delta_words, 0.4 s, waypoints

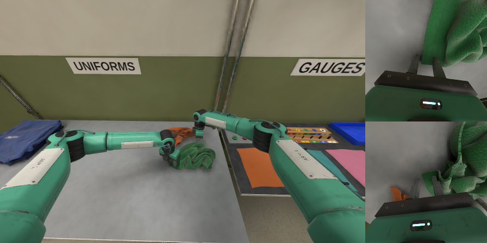R 108 660 561, -2 99 -17, -9 -17 -98, 32. L -65 662 399, 7 100 -4, 89 -8 -45, 35. Base. Head 0 40. Camera 1476, 0 64 76, 100 0 0

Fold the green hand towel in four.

R down 3 near 2 tipnear 1 close 2 L right 2 down 3 near 1 tipaway 0 close 4 B500500500
